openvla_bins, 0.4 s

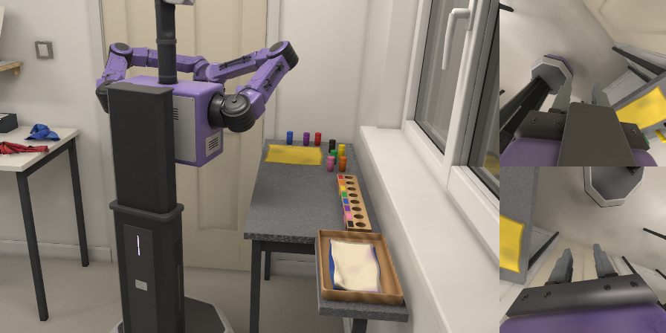R -135 -171 1960, -2 93 36, -89 15 -43, 40. L -218 -236 2124, -2 93 36, 89 -15 43, 40. Base. Camera 1515, 2 -93 -36

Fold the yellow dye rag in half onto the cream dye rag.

129 128 128 128 128 128 109 130 128 128 128 128 128 109 175 124 91
